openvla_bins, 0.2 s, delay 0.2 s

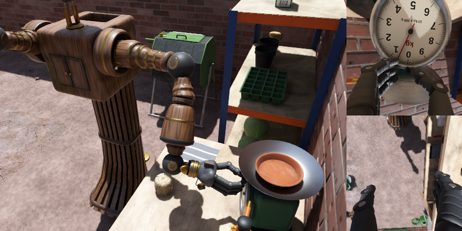R -655 -2 769, 4 81 58, 91 21 -35, 126, tips 0 -75 145, 23 74 147, 0 74 147, -23 74 147. L 226 219 894, 97 22 -6, 19 -65 74, 26, tips 0 23 145, 23 -21 146, 0 -21 146, -23 -21 146. Camera 1786, -4 -81 -58

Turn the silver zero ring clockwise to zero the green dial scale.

128 128 128 128 128 128 255 128 128 128 128 128 128 128 128 128 128 128 128 126 134 123 142 127 135 53 128 128 128 128 128 128 128 128 128 128 128 128
